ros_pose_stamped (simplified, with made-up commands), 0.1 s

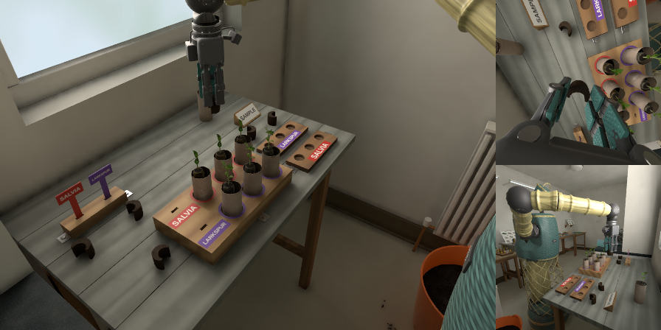R 811 -111 1059, 1 0 -100, -83 55 0, 37. Camera 258 434 1451, 49 -61 -62, -78 -62 0
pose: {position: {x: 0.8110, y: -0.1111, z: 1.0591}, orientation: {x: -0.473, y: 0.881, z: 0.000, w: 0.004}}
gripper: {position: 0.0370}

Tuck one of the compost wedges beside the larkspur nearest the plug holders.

pose: {position: {x: 0.7706, y: -0.1146, z: 1.0791}, orientation: {x: -0.400, y: 0.916, z: 0.000, w: -0.001}}
gripper: {position: 0.0355}
